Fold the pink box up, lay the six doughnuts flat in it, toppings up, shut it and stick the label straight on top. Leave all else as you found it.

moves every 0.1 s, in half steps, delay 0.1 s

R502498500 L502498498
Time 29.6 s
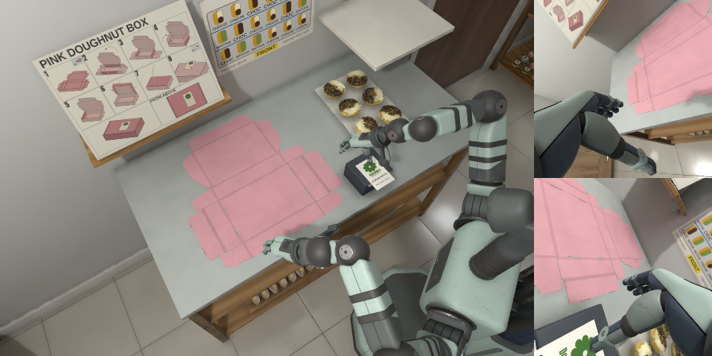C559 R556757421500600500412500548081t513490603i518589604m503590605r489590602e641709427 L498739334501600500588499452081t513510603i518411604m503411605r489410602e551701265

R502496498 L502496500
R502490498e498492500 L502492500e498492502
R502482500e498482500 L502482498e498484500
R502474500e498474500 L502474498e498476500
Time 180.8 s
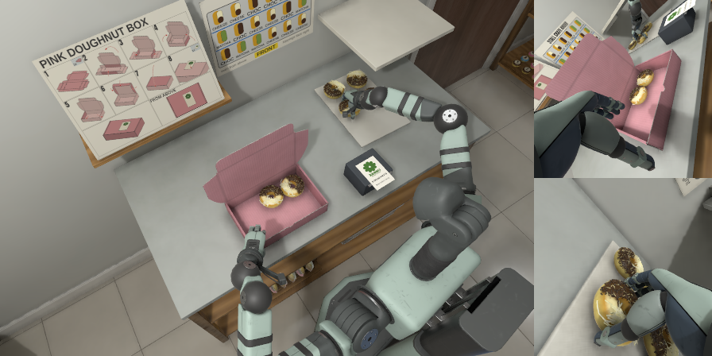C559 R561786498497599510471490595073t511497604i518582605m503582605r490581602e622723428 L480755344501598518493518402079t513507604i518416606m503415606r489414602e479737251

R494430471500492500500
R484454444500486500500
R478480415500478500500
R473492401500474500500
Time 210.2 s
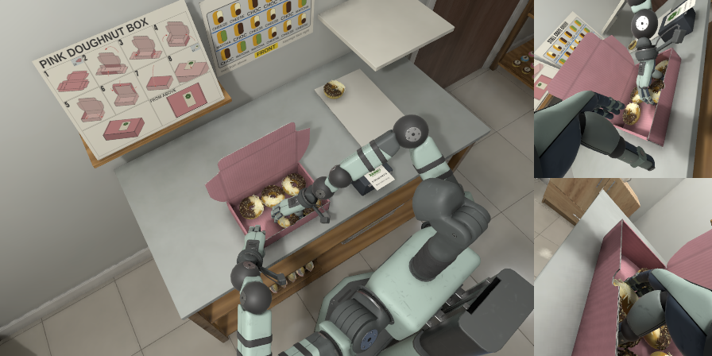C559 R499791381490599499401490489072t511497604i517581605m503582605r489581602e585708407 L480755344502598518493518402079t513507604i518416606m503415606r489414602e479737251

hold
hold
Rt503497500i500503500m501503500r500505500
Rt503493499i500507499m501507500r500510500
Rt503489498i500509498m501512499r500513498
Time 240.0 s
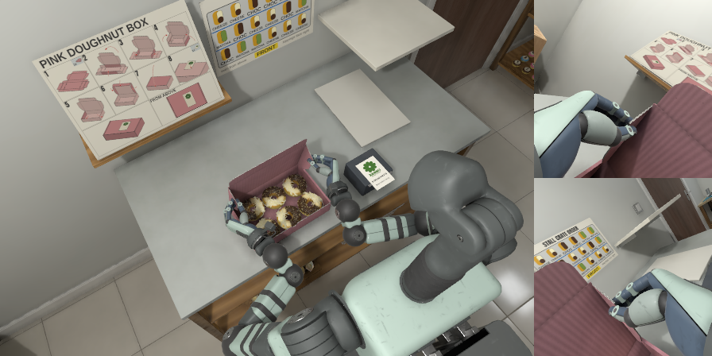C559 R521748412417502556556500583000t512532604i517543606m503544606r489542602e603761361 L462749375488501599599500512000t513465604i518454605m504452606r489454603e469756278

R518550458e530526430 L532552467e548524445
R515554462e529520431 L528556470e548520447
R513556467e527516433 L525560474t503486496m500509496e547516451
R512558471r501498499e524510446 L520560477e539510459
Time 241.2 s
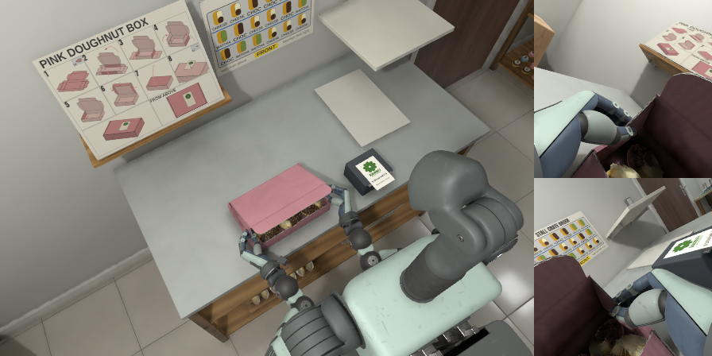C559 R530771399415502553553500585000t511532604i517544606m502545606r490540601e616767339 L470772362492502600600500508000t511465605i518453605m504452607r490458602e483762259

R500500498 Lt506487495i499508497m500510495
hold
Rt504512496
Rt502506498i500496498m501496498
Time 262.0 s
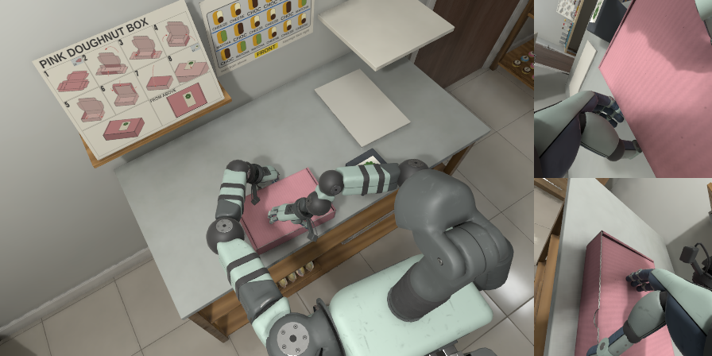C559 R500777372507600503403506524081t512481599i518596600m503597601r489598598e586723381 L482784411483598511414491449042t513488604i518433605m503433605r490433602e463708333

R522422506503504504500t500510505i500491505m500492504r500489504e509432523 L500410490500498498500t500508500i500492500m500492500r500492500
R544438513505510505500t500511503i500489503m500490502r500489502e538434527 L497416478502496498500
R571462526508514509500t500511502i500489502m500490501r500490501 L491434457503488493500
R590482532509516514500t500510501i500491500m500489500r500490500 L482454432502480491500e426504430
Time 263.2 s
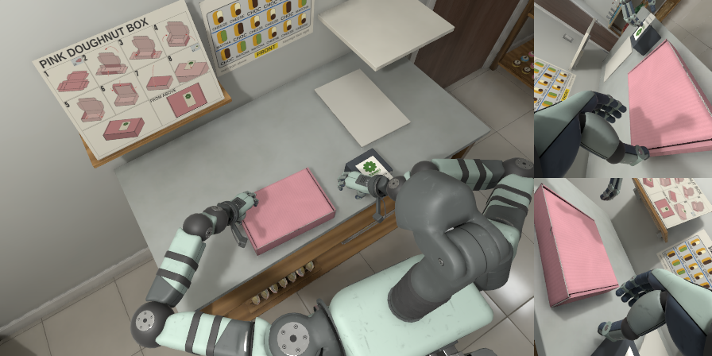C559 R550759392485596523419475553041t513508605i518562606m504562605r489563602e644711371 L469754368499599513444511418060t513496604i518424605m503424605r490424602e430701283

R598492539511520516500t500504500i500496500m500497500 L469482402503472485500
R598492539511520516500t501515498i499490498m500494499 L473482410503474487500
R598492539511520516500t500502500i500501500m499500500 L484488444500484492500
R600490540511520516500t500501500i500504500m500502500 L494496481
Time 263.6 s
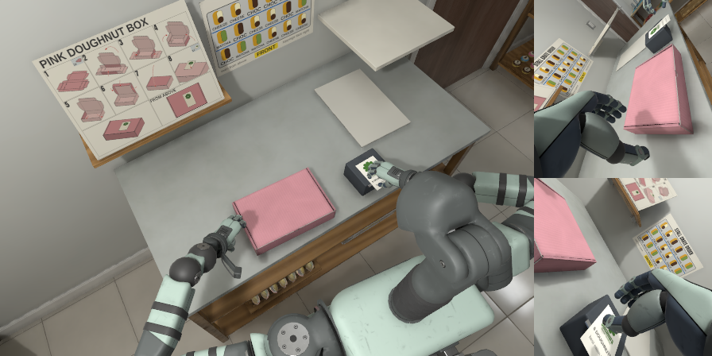C559 R571757400479592533431462562023t513521604i517555605m504558605r489561602e664701352 L463750349506598516463517409060t513496604i518424605m503424605r490424602e430697256

R599492543510520516500
R599492543510520516500
R598492539511520516500t500499500e510466469
R597492535511520516500
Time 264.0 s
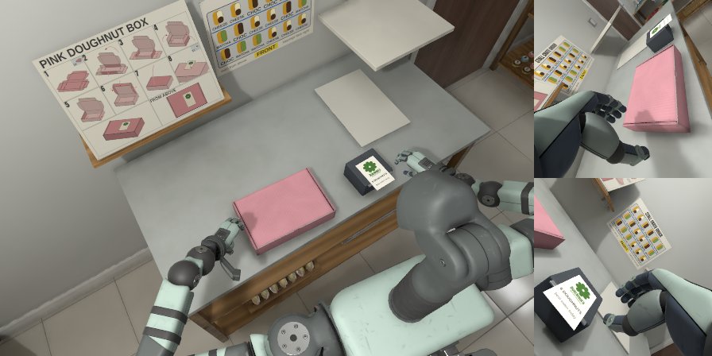C559 R593755410474586544447450568029t513519604i518560605m504561605r489561602e670691339 L463750348507599516463517408060t513496604i518424605m503424605r490424602e431696253

R597492535511520516500
R591490534511520516500
R555494521
R518498507503504504500
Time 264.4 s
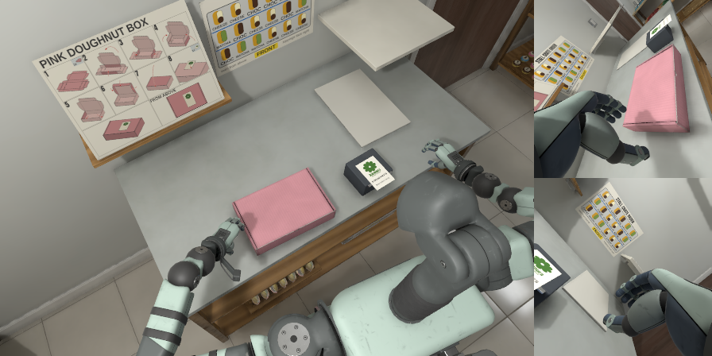C559 R614753417472579554463439570030t513518604i518561605m504561605r489561602e671687335 L463750348506599516463517409060t513496604i518424605m503424605r490424602e431696253

hold
hold
hold
hold
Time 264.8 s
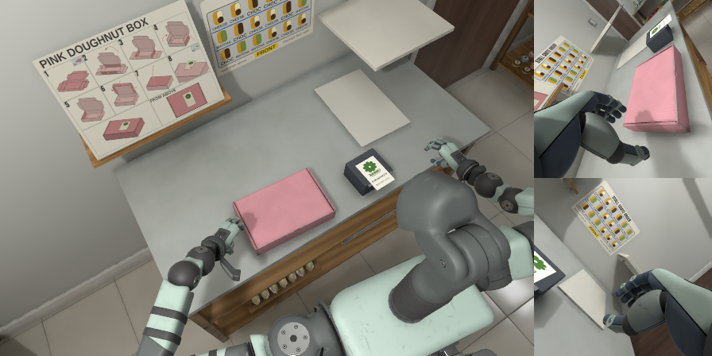C559 R614753418471579555463438570030t513518604i518561605m504561605r489561602e671687335 L463750348507599516463517409060t513496604i518424605m503424605r490424602e431696253

hold
R498500498 L499500496
hold
L500500498
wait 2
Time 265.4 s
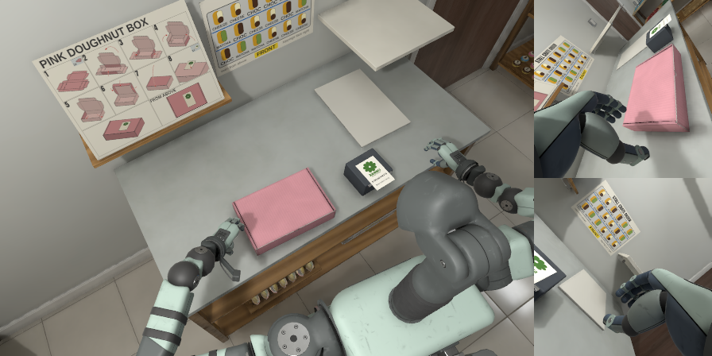C559 R614753418471579555463438570030t513518604i518561605m504561605r489561602e671687335 L463750348506599516463517409060t513496604i518424605m503424605r490424602e431696253

B497503501
B490511504
B480523508
B471533511
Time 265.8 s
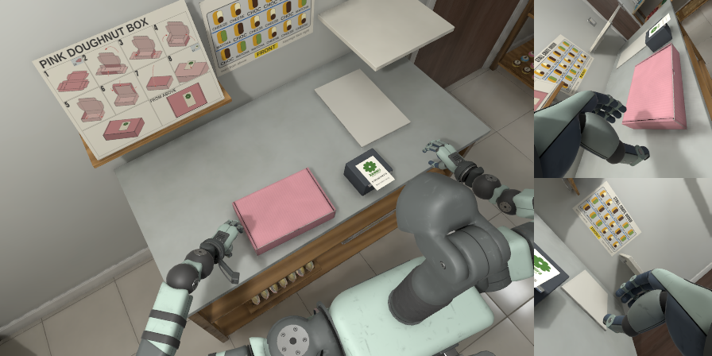C559 R610755414470579554463438570030t513518604i518561605m504561605r489561602e668687330 L460750343506599515464516408060t513496604i518424605m503424605r490424602e429696245

B465538513
L496500491502500500500 B464539514
B467536513
B475528510
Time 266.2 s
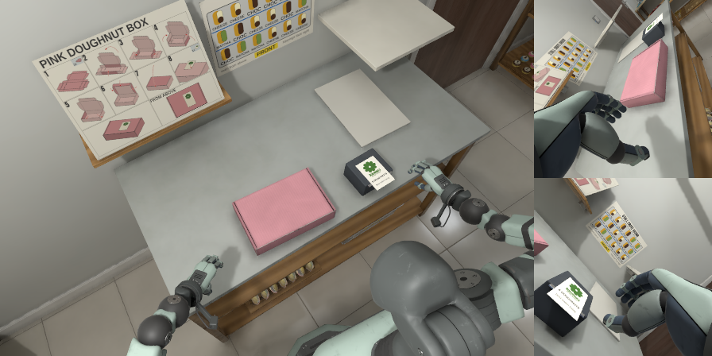C559 R596753395469578554460438567030t513518604i518561605m504561605r489561602e659687318 L448750318506598517468518407060t513496604i518424605m503424605r490424602e423696225

B485517506
hold
hold
hold
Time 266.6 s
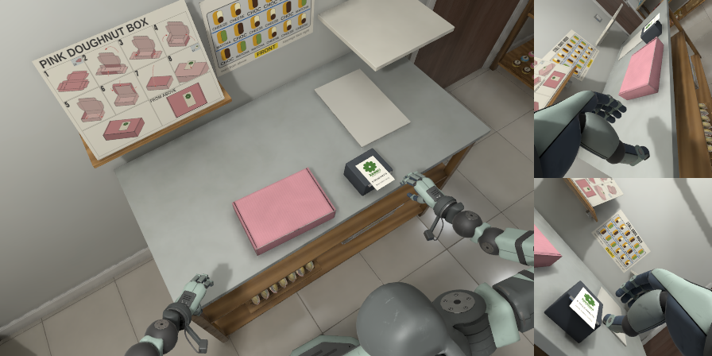C559 R590753388468578553459438567030t513518604i518561605m504561605r489561602e653688310 L444750309505598517469518406060t513496604i518424605m503424605r490424602e419696213

L500498500
hold
hold
hold
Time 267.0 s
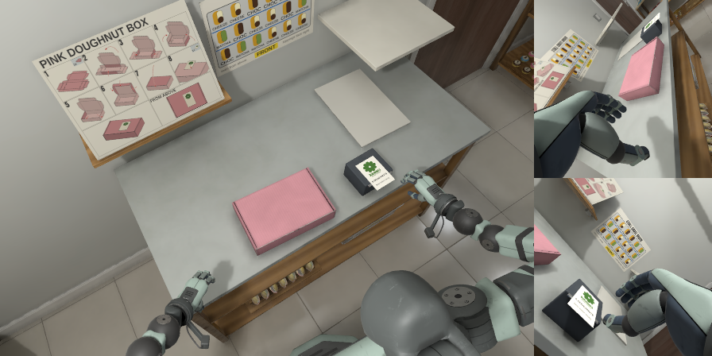C559 R591753389468579553459438567030t513518604i518561605m504561605r489561602e653687310 L444750310505599516469517406060t513496604i518424605m503424605r490424602e419696213

hold
hold
hold
R497524507512500508500
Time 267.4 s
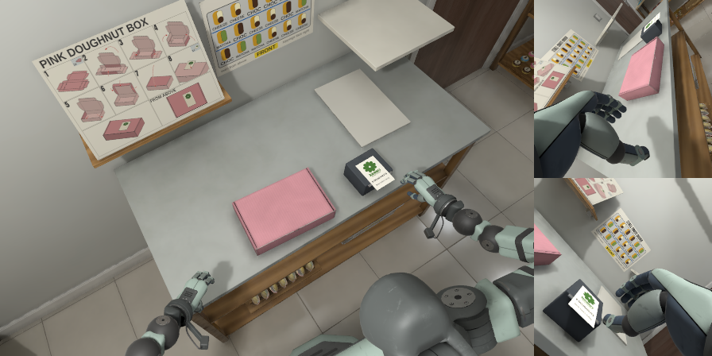C559 R591754389468579553459438567030t513518604i518561605m504561605r489561602e653688310 L444750310505599516469517406060t513496604i518424605m503424605r490424602e419696213

R493550514524500516500
R490562519528500519500
R490564520530500516500
R490562519530500516500
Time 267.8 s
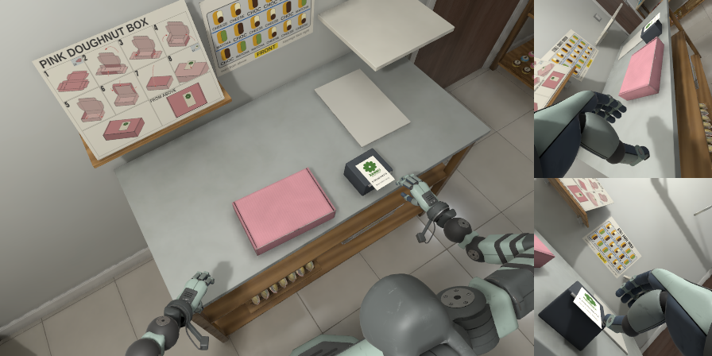C559 R589764393460565565466424556030t513518604i518561605m504561605r489561602e649701320 L444750310505599516469517406060t513496604i518424605m503424605r490424602e419696213

R487556517528500517500
R486544519521500514500e446598517
R483530524514500509500e460574502
R483516528507502505500e473544499
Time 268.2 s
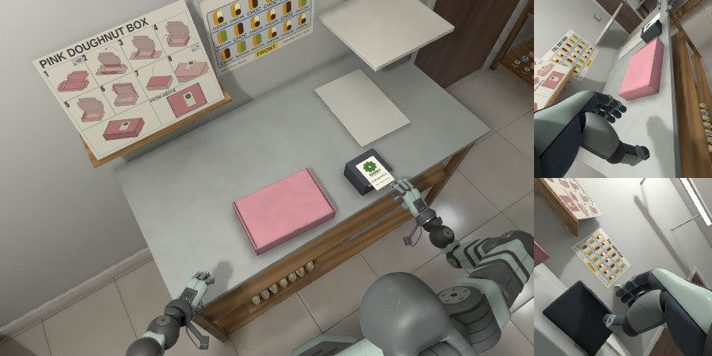C559 R585775398453547575475412540030t513518604i518561605m504561605r489561602e637723328 L444750310505599516469517406060t513496604i518424605m503424605r490424602e419696213

R482506530e482524502
R480504533e485516505
R482504530
R490500519
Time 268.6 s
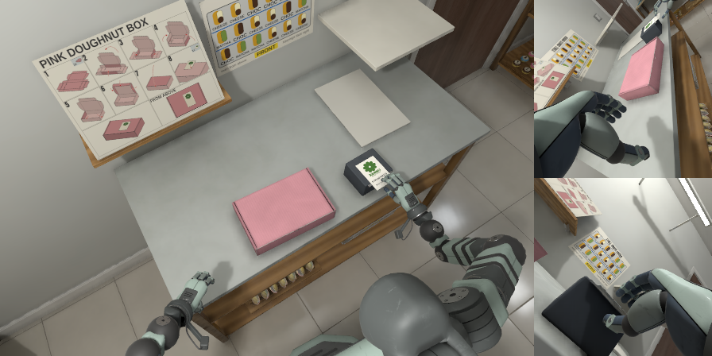C559 R581777406453545576477411539030t513518604i518561605m504561605r489561602e632731328 L444750310505599516469517406060t513496604i518424605m503424605r490424602e419696213

hold
hold
hold
hold
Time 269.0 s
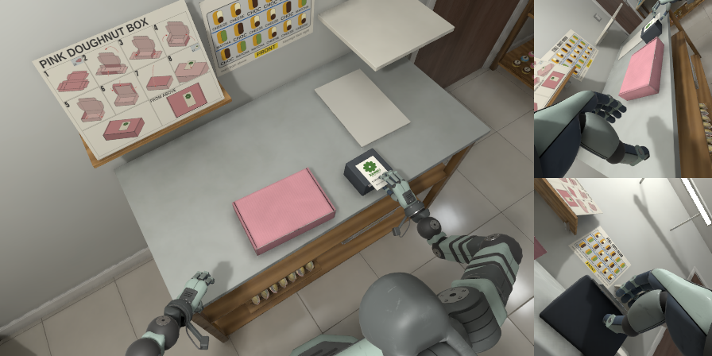C559 R580777407453545576477411539030t513518604i518561605m504561605r489561602e631731329 L444750310505599516469517406060t513496604i518424605m503424605r490424602e419696213

Rt500501500i500499500m500499500r500498500
Rt500505500i500495500m500495500r500495500
Rr500495500
Rt500504500i500495500m500495500r500495500
Rt500504500i500495500m500495500r500495500
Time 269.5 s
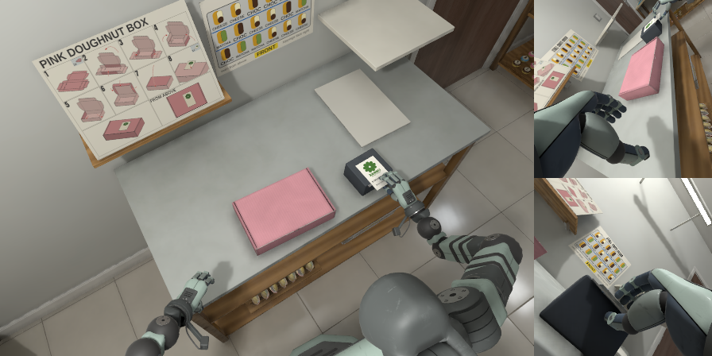C559 R580777407453545576477411539022t513522604i518556605m504556605r489557602e631731329 L444750310505599516469517406060t513496604i518424605m503424605r490424602e419696213

Ri500495500m500495500r500495500
Rt500503500i500495500m500495500r500495500
Rt500504500i500495500m500495500r500495500
Rt500504500i500495500m500495500r500495500
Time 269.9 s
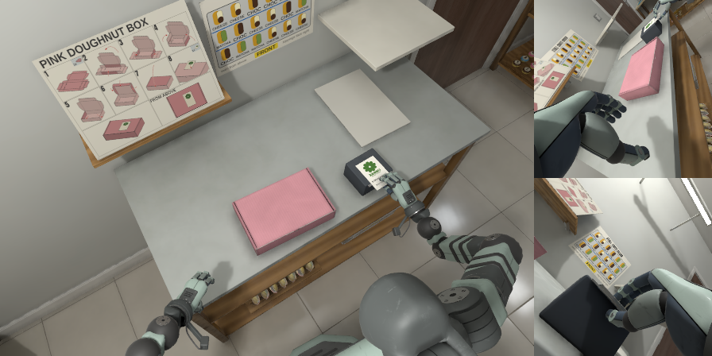C559 R580777407453545576477411539013t513526604i518551606m504551605r489550602e631731329 L444750310505599516469517406060t513496604i518424605m503424605r490424602e419696213

Rt500504500i500500499m500501500r500494500
Rt500504500i500501499r500494500
Rt500504500r500499499
Rt500504500
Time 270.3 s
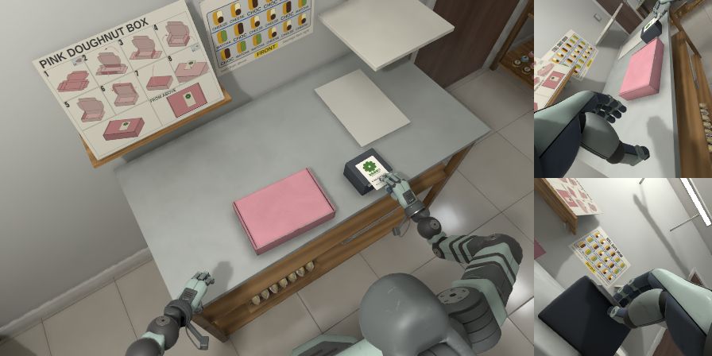C559 R580776407453545576477411539007t513531604i518550605m504551606r489547604e631731329 L444750310505598516469517406060t513496604i518424605m503424605r490424602e419696213

Rt500504500i500501501
Rt500504500
Rt500503499i500498499m500498499
Rt500506498i500495499m500496499r501498499
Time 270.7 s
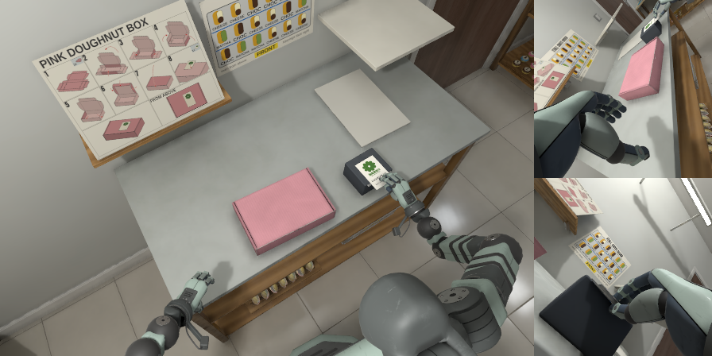C559 R580777407453545576476411539004t513535605i518551606m504551606r489548603e631731329 L444750310505599516469517406060t513496604i518424605m503424605r490424602e419696213

Rt500507497i500495498m500496499
R502496498m500496499
R502486498t500507497i499495498
R502470498t501508497i499495498
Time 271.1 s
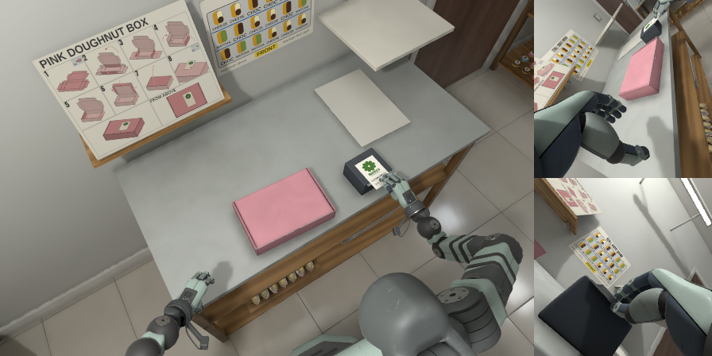C559 R580776407453545576476411539000t513537603i518549605m504549605r490548602e631731329 L444750310505599516469517406060t513496604i518424605m503424605r490424602e419696213

R503450493r500497499
R504436491i500495499m500497499r500499499
R504428491
R502424489
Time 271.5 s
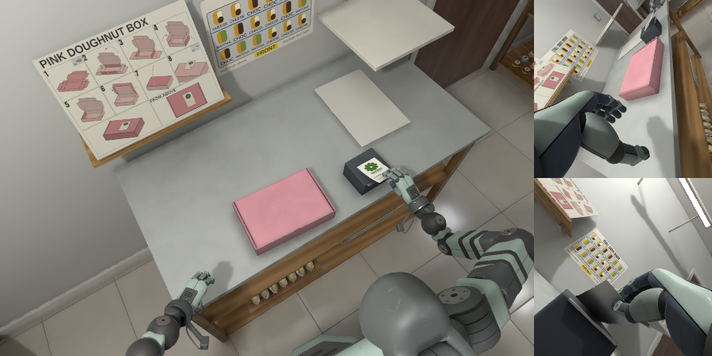C559 R581765406453545576477411539000t513539603i517548605m503548605r490546601e636723329 L444750310505599516469517406060t513496604i518424605m503424605r490424602e419696213

R487432486t500506498
R468448482500500498500
R438470478498502498500
R413488473498502498500
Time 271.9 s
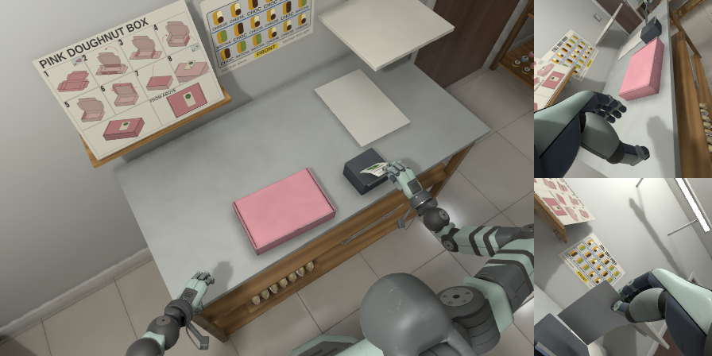C559 R574752403455547576476411540000t513539603i518548605m503548605r490546601e642712328 L444750310505599516469517406060t513496604i518424605m503424605r490424602e419696213

R400498470498502498500e470538521
R397498468498502498500e462546522
R399498468496502499500e454548524
R402496469496502499500e444550526
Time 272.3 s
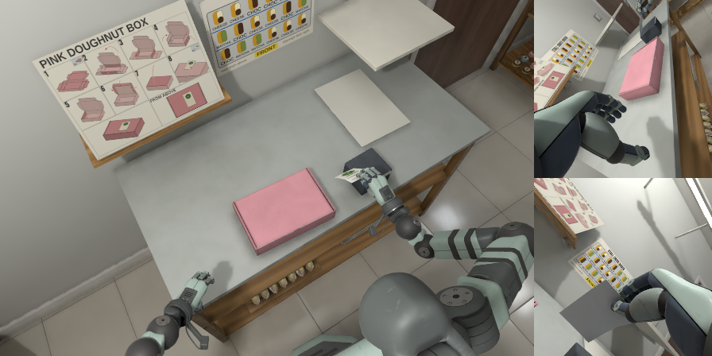C559 R554752397456549576476413542000t513539603i518548605m503548605r490546601e636719332 L444750310505599516469517406060t513496604i518424605m503424605r490424602e419696213

R402498469497504496500e436554526
R400498470497504496500e425558524
R400498470496502499500e418558517
R402498469496502499500
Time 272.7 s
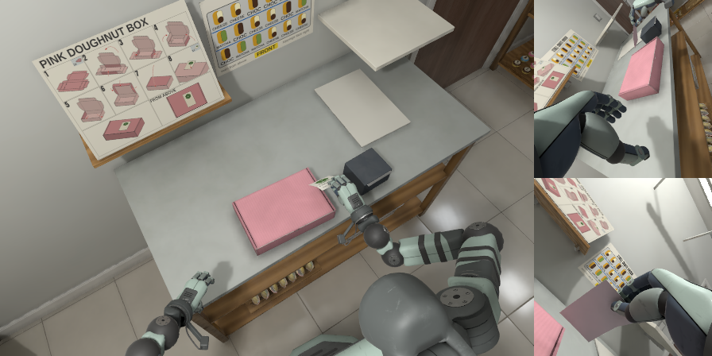C559 R532752391459552575475414546000t513539603i518548605m503548605r490546601e622731337 L444750310505599516469517406060t513496604i518424605m503424605r490424602e419696213

R402498469498502498500
R402498469498502498500i500495498m500496498
R402498469497504496500
R408498472497504496500e399536488
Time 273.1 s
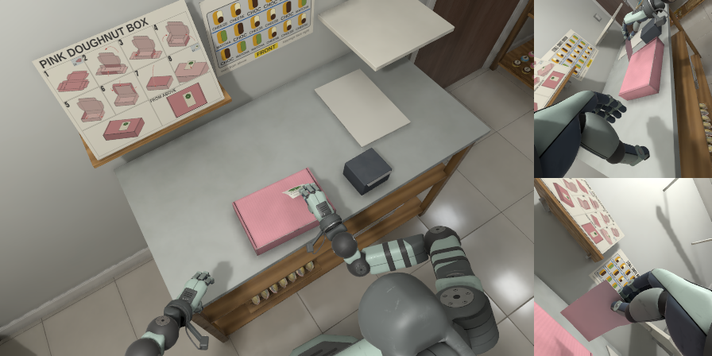C559 R509752385461554574475416548000t513538603i518548605m503547605r490546601e601742339 L444750310505599516469517406060t513496604i518424605m503424605r490424602e419696213

R445498481
hold
R504498499
hold
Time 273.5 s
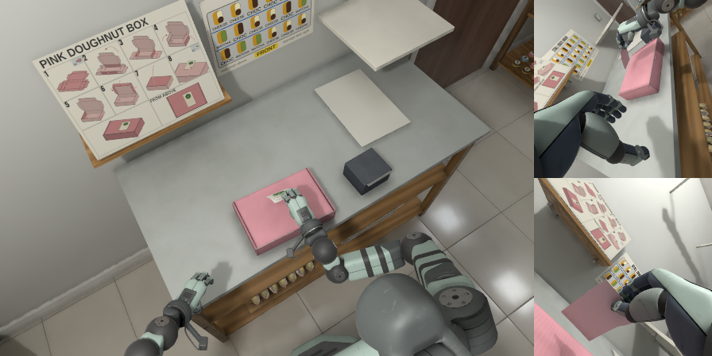C559 R499752382463556574475417550000t513538603i518548605m503547605r490546601e587747338 L444750310506598516469517406060t513496604i518424605m503424605r490424602e419696213

R502502500 L505500505
R502514500498498498500 L516506538496504503500
R502528502494498499500 L532514575491508504500
R506534507493498497500 L542516593489510506500
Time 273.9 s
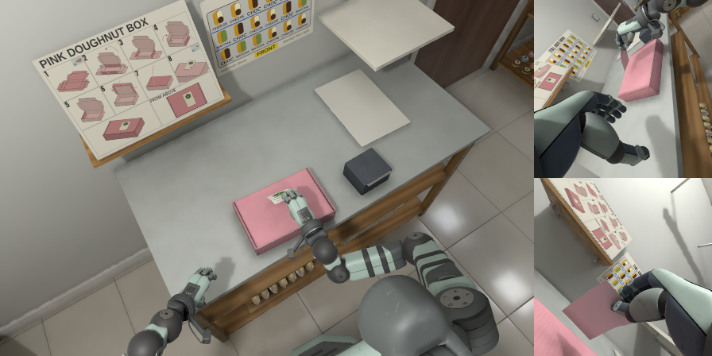C559 R499754382463557573474418550000t513538603i518548605m503547605r490546601e588747338 L446751315505599514467515407060t513496604i518424605m503424605r490424602e418697217

R506534507495498497500 L544516595489510506500
R506532501496498499500 L541514590489508506500
R505530495496498499500 L541516588489508506500
R505524493498498498500 L541516588489510506500e530508623
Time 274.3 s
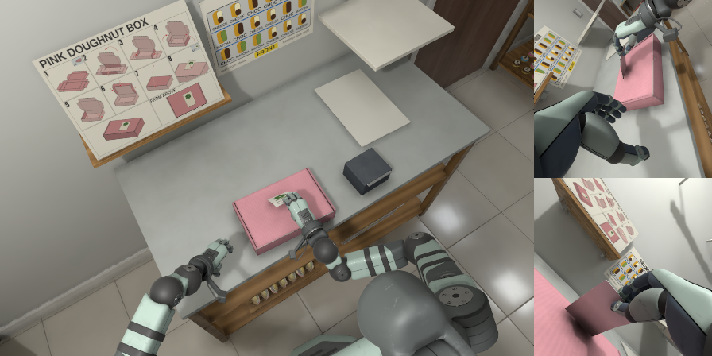C559 R500762383463561570472420554000t513538604i518547605m503547604r490546601e589747337 L455756336501600505460505409060t513496604i518424605m503424605r490424602e416699246

R505520493 L541516590489510506500
R507520492 L543516591489510504500
R506520491 L541516591491510506500
R506520491e501512487 L541516590491508506500
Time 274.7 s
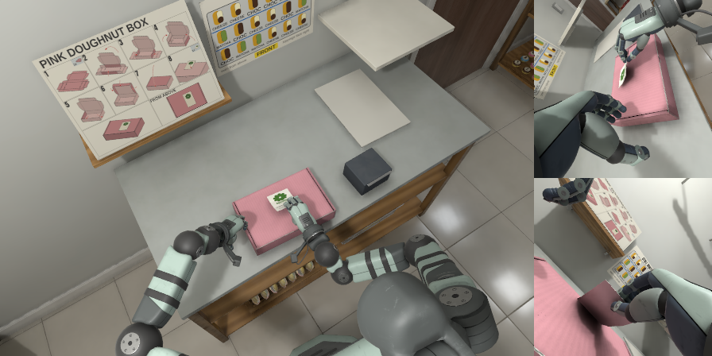C559 R501768381463561570471421554000t513538604i518547605m503547604r490546601e590748336 L465760358497600495452494412060t513496604i518424605m503424605r490424602e428699279

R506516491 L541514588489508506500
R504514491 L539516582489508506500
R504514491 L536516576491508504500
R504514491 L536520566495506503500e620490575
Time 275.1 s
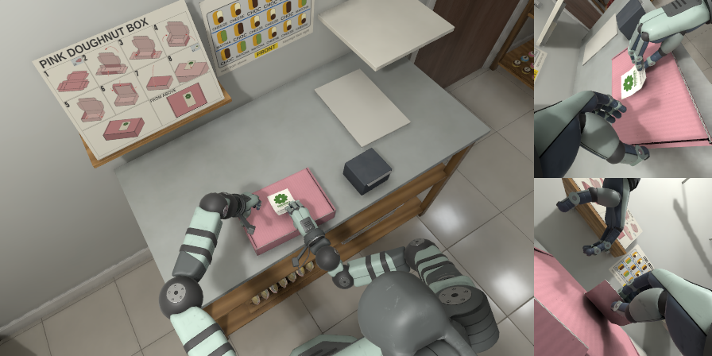C559 R501771380463561570471421554000t513538604i518547605m503547604r490546601e590750334 L472764375493599488447486416060t513496604i518424605m503424605r490424602e444697295

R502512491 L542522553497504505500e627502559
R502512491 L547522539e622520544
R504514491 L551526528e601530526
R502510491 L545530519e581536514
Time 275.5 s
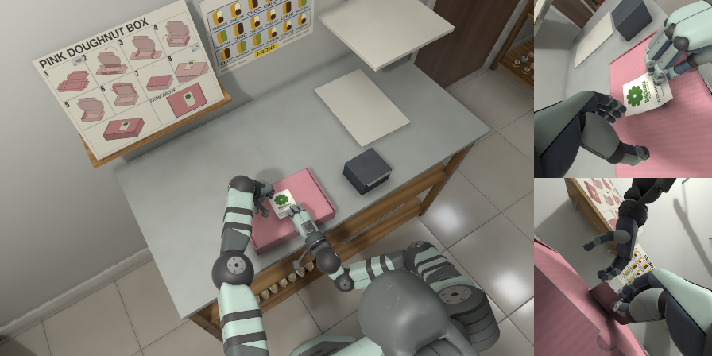C559 R502774379462561570471421554000t513538604i518547605m503547604r490546601e590751332 L482769386490598485445482418060t513496604i518424605m503424605r490424602e470697308

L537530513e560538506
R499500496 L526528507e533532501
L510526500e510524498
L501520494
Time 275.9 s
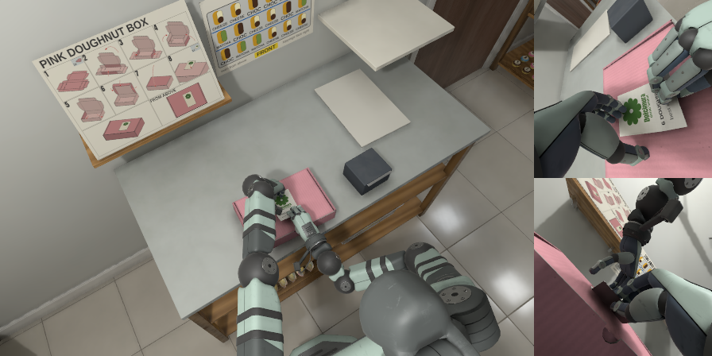C559 R503776378462561570471421554000t513538604i518547605m503547604r490546601e590752332 L490776390490598486445483418059t513496604i518425605m503425605r490424602e483705310

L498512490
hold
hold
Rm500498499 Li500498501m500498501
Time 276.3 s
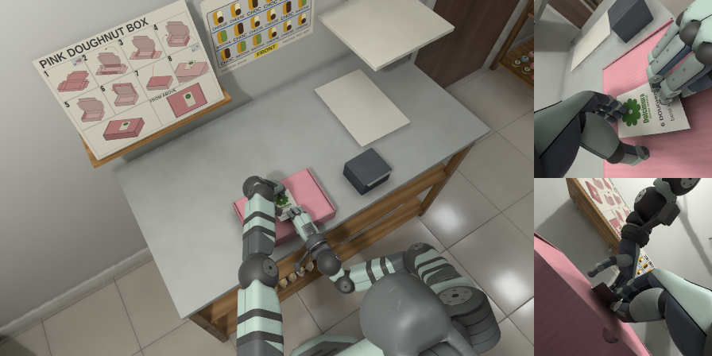C559 R503776378462561570471421554000t513538604i518547605m503547604r490546601e590752332 L490776390491599487445484418058t513496604i518426605m503426605r490424602e483705310

Rt500504499i500498500m500499500
Rt500499500i500501500m501500500 Lm500497501
Rm500501500r500501500 Li500497500
Rt500499500 Li500496499m500497500
